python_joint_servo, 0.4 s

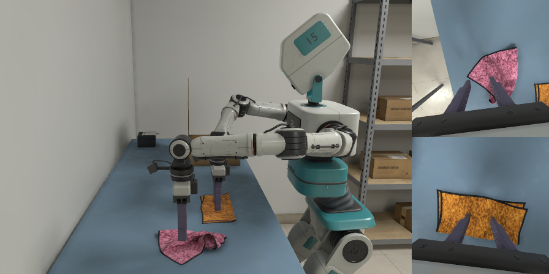R joints 102 -9 -113 70 -69 72 71, 450 93 19, 0 0 -100, 3 -100 0, 58. L joints 105 46 -112 57 -75 86 9, 572 429 83, 0 0 -100, 2 -100 0, 55. Torso joints 303. Base. Camera 527 1413 611, -2 -97 -24, -100 2 0
right.servo_j([1.786, -0.153, -1.971, 1.222, -1.203, 1.252, 1.245])
right.gripper.move(0.058)
left.servo_j([1.826, 0.804, -1.962, 0.987, -1.311, 1.502, 0.161])
left.gripper.move(0.055)
torso.move(0.303)
base.move(0.000, 0.000, 0.000)

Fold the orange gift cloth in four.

right.servo_j([1.780, -0.160, -1.992, 1.218, -1.198, 1.232, 1.242])
left.servo_j([1.824, 0.802, -1.962, 0.983, -1.310, 1.502, 0.159])
